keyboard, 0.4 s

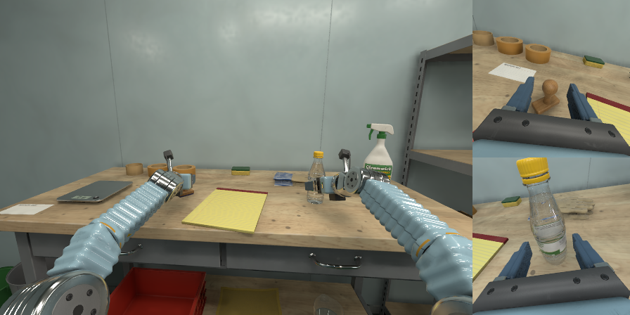R 286 238 693, -10 35 93, 99 0 11, 76. L -197 235 763, -1 21 98, 100 0 1, 62. Camera 1207, 0 20 98, 100 0 0

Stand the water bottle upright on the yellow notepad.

R> a3 f9 w26 L> a1 f4 w21
